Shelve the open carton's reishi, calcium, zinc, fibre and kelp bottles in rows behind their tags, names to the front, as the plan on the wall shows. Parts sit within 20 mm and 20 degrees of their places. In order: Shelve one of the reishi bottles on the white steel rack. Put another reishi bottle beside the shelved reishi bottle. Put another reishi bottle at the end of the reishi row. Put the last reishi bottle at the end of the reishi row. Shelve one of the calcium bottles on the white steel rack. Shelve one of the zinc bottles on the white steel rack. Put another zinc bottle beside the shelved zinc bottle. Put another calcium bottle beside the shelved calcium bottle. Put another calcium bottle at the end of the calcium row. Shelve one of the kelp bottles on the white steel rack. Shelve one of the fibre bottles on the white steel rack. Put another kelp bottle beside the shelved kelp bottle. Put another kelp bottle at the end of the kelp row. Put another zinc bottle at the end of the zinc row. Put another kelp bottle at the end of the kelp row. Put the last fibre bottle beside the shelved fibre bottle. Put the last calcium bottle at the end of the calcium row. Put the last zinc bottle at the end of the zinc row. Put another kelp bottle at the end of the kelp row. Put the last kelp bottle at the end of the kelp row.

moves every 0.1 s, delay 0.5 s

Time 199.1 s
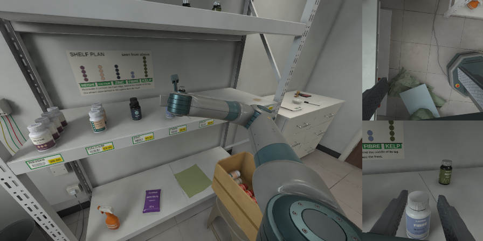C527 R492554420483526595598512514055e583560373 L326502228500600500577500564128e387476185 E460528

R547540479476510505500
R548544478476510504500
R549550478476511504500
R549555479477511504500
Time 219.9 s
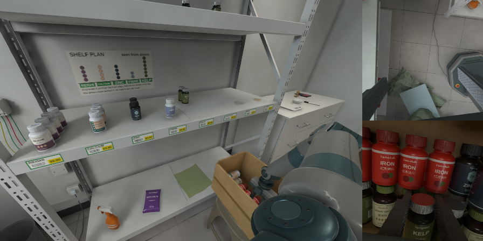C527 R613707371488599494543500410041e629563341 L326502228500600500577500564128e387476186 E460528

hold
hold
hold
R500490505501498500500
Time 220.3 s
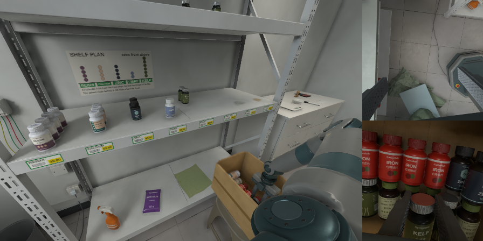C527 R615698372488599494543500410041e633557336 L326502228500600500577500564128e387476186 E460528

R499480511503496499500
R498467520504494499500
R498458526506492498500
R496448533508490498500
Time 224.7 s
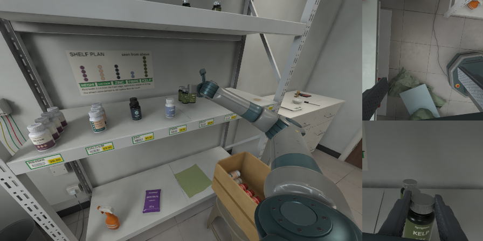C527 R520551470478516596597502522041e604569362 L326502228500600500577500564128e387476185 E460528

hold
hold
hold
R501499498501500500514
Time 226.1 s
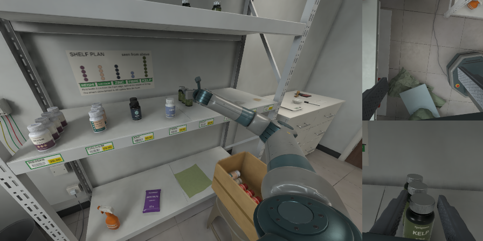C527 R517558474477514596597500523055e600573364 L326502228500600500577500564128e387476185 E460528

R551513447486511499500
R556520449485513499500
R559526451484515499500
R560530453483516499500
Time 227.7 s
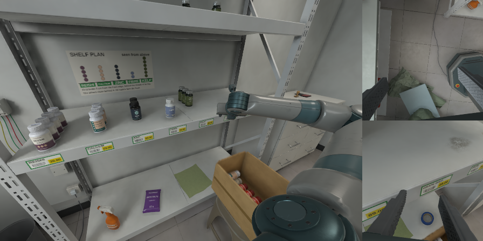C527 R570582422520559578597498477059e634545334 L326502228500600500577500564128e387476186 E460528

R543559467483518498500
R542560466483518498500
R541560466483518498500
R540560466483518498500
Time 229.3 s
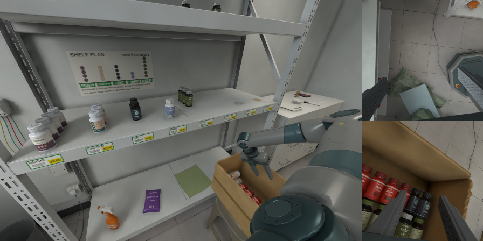C527 R623658381555583486554452431059e630551339 L326503228500600500577500564128e387476186 E460528

hold
hold
R501501497500501500500
hold
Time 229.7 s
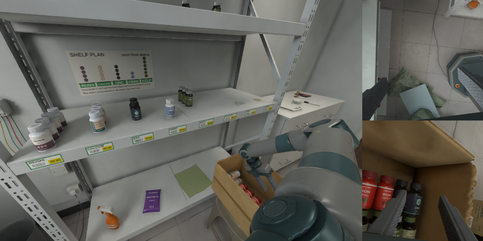C527 R632675370553576462538438431059e625563345 L326503228500600500577500564128e387476185 E460528

hold
hold
R502507498501500500481
R504517495
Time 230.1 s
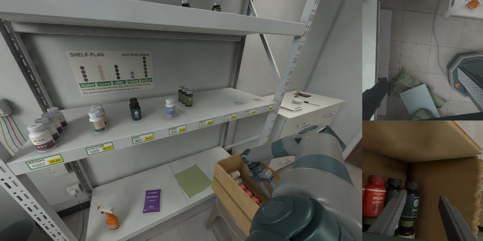C527 R635682366552572453532433433059e623569347 L326503228500600500577500564128e387476185 E460528

R508529492502500500500
R510537490502500501500
R512541488
R514540487502499501500
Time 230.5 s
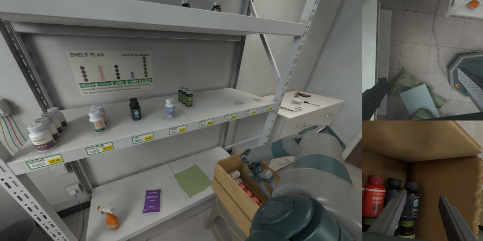C527 R635682366551572453531433432059e623569347 L326503228500600500577500564128e387476185 E460528

R515534486
R514527487
R512520488501500500500
R510516490
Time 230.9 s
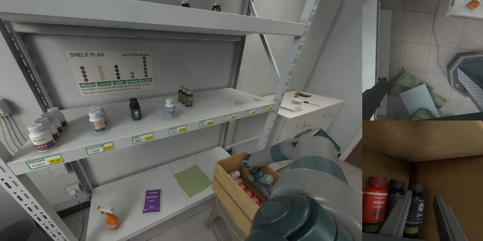C527 R638691364551573454531434431040e622573347 L326503228500600500577500564128e387476185 E460528

R510512491
R509511492
R508510493
R507509494
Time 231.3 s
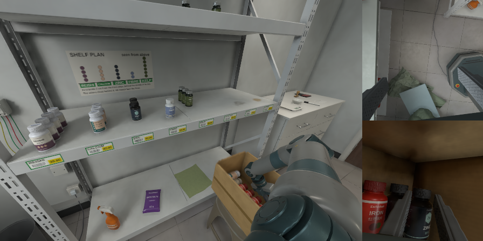C527 R642702360551573455532435431040e620579347 L326503228500600500577500564128e387476185 E460528

hold
R502502497
hold
hold
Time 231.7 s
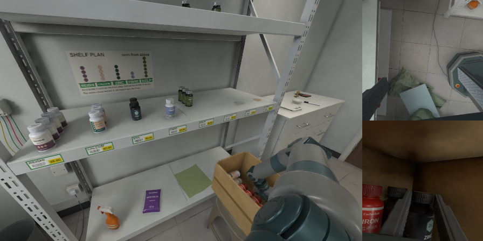C527 R645707357551573455532435431040e620582347 L326503228500600500577500564128e387476185 E460528

R501501498501500500460
hold
hold
hold
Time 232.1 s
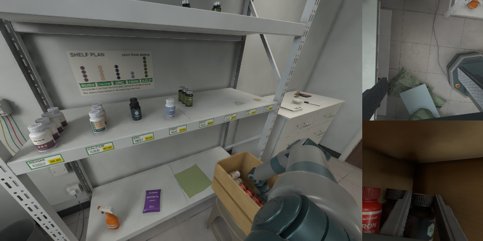C527 R647708356551573455532435431040e619584347 L326503228500600500577500564128e387476185 E460528

R501500498
R501498499
R500493500
R499485501
R499476503
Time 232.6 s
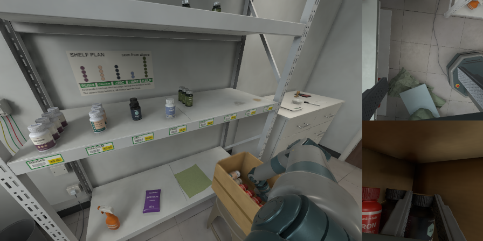C527 R647708356551574455532436430038e620584347 L326503228500600500577500564128e387476185 E460528

R498469505
R496468506
R497470505
R498477503
hold
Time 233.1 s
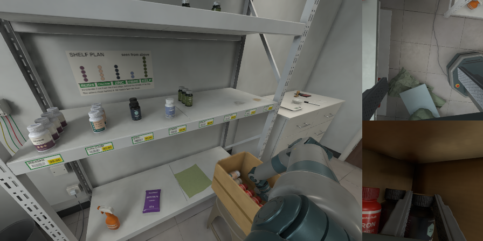C527 R646706356551574456532436430038e620582347 L326502228500600500577500564128e387476185 E460528

hold
R499497500
hold
hold
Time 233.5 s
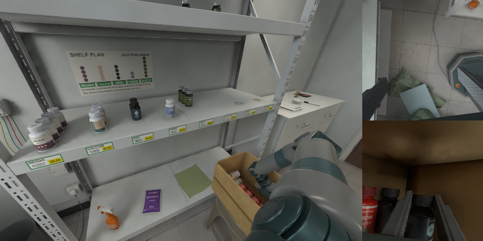C527 R645697358551574456532436430038e623575346 L326503228500600500577500564128e387476185 E460528

hold
R499489504502497500500
R497478509504494500500
R495464515507491500500
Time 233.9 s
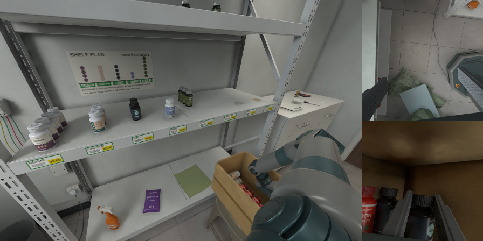C527 R645695359551574456532436430038e623572346 L326503228500600500577500564128e387476185 E460528

R492453520510488500500
R490443525512485499500e517452483
R487437528513483498500e517452479
R485433530514482497500e516456477
R483432531514482497500
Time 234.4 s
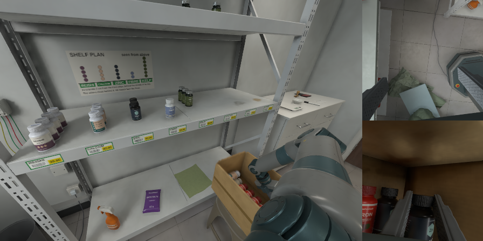C527 R645693360552574458533437430038e624570345 L326503228500600500577500564128e387476185 E460528

R481431533514482496500
R479431534514481495500
R477431534514481494500
R476431534514481494500
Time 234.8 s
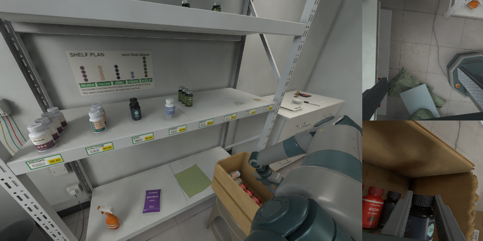C527 R642677367558578476544445429038e629555341 L326503228500600500577500564128e387476186 E460528

R474431535514481493500
R472432535514481492500e504483487
R470433535514481492500e502488490
R468434536514481491500e502492493
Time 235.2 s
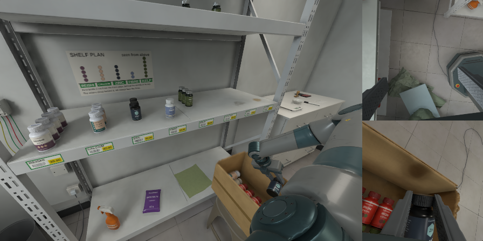C527 R636656378563577500556454431038e633543333 L326503228500600500577500564128e387476186 E460528

R466435536514481491500
R464436536514481490500
R462436536514481490500
R460437536515481490500
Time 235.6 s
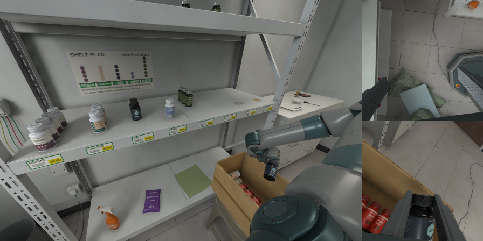C527 R628634389566571525567460438038e634534328 L326503228500600500577500564128e387476186 E460528

R458438536515482490500
R456440536515481490500e495507510
R454441536516481490500e495512512
R452442534516481489500
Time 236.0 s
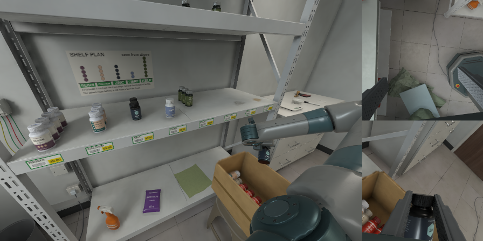C527 R618614401565559548575461447038e635531326 L326502228500600500577500564128e387476186 E460528

R450443532516481489500
R448444530517482489500
R445447527517482490500
R442450524518482490500
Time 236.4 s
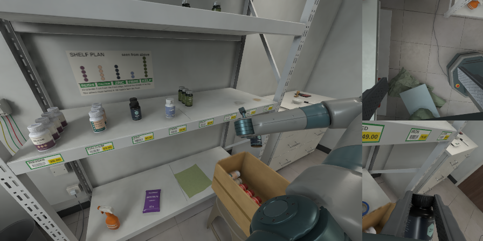C527 R605595413558544568581460456038e634531328 L326502228500600500577500564128e387476186 E460528

R439452519519483490500
R436456514519483491500
R432461508520484492500
R428467502521484494500
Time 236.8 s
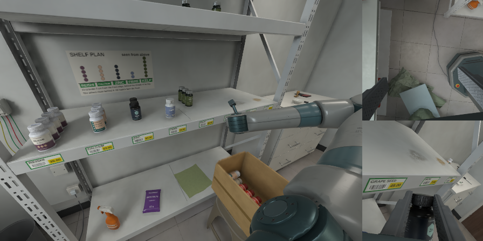C527 R589577423547525585584457466038e632536333 L326502228500600500577500564128e387476186 E460528

R425475495521485496500
R424482489520486498500
R424488483519488500500e455576531
R424492478517489502500e447574529
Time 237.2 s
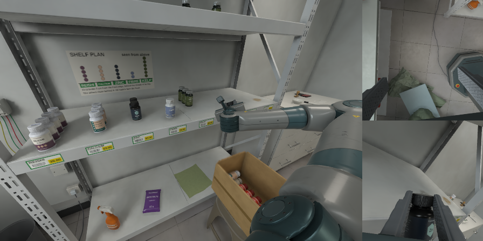C527 R570562431532503595585454473038e629545340 L326502228500600500577500564128e387476186 E460528

R425495472516491504500
R427497468514492506500
R430498465512493507500
R431498464510494508500
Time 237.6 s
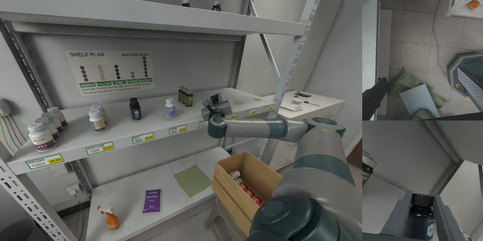C527 R547554431515481597586455478038e621565350 L326502228500600500577500564128e387476186 E460528

R432498463507496509500
R432497464505497510500
R431496468504498511500
R430496473502498511500e405530504
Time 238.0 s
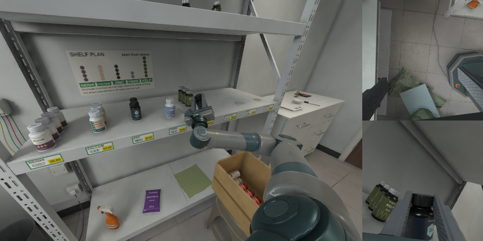C527 R524552423507465594590461479038e603588358 L326502228500600500577500564128e387476185 E460528

R429495480501499512500e403521501
R428495487499500512500e403515496
R427495493497500512500e399518485
R427498498495501512500e401514479
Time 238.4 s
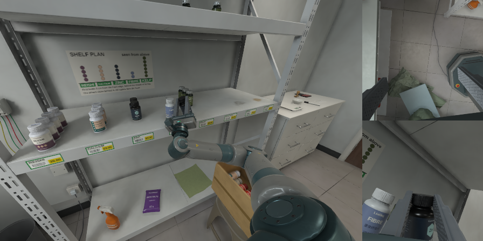C527 R503552413506458591594472481038e579606363 L326502228500600500577500564128e387476185 E460528

R432503500493502512500e407510474
R439507502492503511500e415509468
R452515504492502509500e434510468
R465520505494502506500
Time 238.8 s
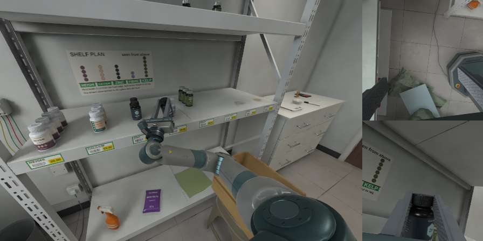C527 R480551406511458590597484481038e548615364 L326503228500600500577500564128e388476185 E460528

R479522507496501504500
R490520507
R497514505
hold
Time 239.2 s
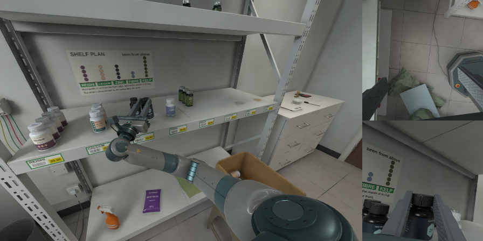C527 R459551406518466592598496479038e518618357 L326503228500600500577500564128e388476185 E460528

hold
hold
hold
hold
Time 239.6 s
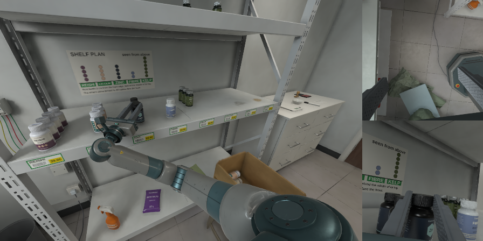C527 R449558408522472593597501477038e507621350 L326503228500600500577500564128e388476185 E460528

hold
hold
R502499500
R503499501
hold
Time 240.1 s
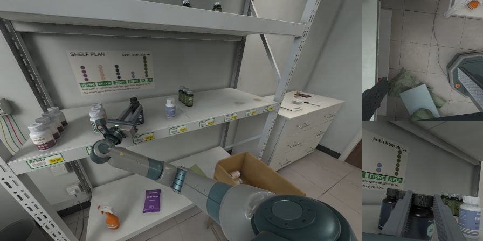C527 R449560408522472594597501477038e507622349 L326503228500600500577500564128e388476185 E460528

hold
hold
hold
R502499499500500500513
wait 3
R500497495
